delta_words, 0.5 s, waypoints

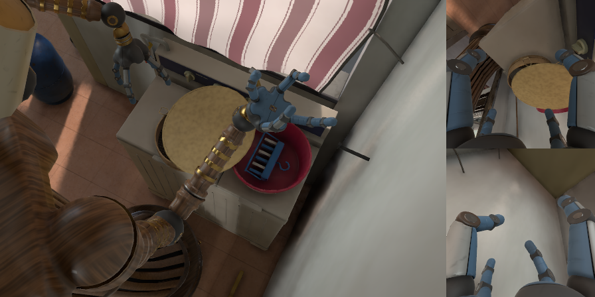R 163 802 455, 35 -89 -28, -40 12 -91, 67, tips 0 -60 179, 110 0 179, 0 27 179, -109 0 179. L -314 1288 814, 20 92 -33, 25 28 93, 188, tips 0 104 179, 104 0 179, 0 -104 179, -104 0 179. Camera 1532, 0 92 38, 100 0 0

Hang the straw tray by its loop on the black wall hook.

R left 16 down 85 away 12 tipnear 23 ccw 7 tipright 28 close 1t500500500i500500500m500500500r500500500 L right 0 tipaway 0t500500499i500500500m500500500r500500500
